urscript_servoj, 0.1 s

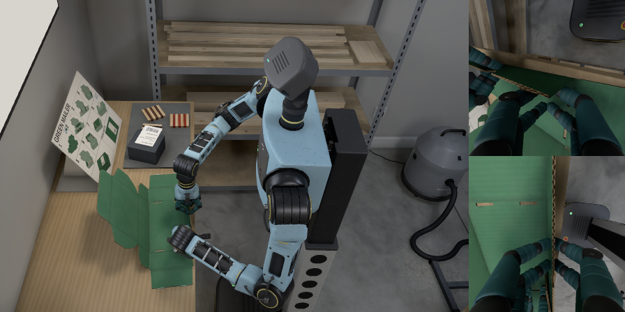R joints 29 32 -64 111 40 -95 -122, 344 -90 48, 0 0 -100, -99 -12 0, 0, tips 19 1 127, 19 13 128, -19 13 128, -19 1 126. L joints -3 19 -30 107 42 -72 -53, 357 26 27, 8 -57 -82, -11 81 -58, 0, tips 19 6 130, 19 -7 130, -19 -6 130, -19 7 130. Torso joints 787. Base. Camera 270 917 1324, -6 -71 -70, -100 2 6
servoj([0.5003, 0.5528, -1.1147, 1.9438, 0.6914, -1.6530, -2.1236]) # right
rq_move(255) # right
set_thumb([0.019, 0.001, 0.127]) # right
set_index([0.019, 0.013, 0.128]) # right
set_middle([-0.019, 0.013, 0.128]) # right
set_ring([-0.019, 0.001, 0.126]) # right
servoj([-0.0584, 0.3313, -0.5149, 1.8694, 0.7366, -1.2536, -0.9228]) # left
rq_move(255) # left
set_thumb([0.019, 0.006, 0.130]) # left
set_index([0.019, -0.007, 0.130]) # left
set_middle([-0.019, -0.006, 0.130]) # left
set_ring([-0.019, 0.007, 0.130]) # left
set_torso([0.787])
set_base([0.000, 0.000, 0.0000])

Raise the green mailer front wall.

servoj([0.4981, 0.5501, -1.1203, 1.9309, 0.6832, -1.6404, -2.1286]) # right
set_thumb([0.019, 0.020, 0.113]) # right
set_index([0.019, -0.025, 0.099]) # right
set_middle([-0.019, -0.024, 0.100]) # right
set_ring([-0.019, 0.032, 0.098]) # right
servoj([-0.0808, 0.3869, -0.4676, 1.8891, 0.7981, -1.2530, -0.9598]) # left
rq_move(254) # left
set_thumb([0.019, -0.010, 0.122]) # left
set_index([0.019, 0.015, 0.117]) # left
set_middle([-0.019, 0.017, 0.117]) # left
set_ring([-0.019, -0.015, 0.117]) # left
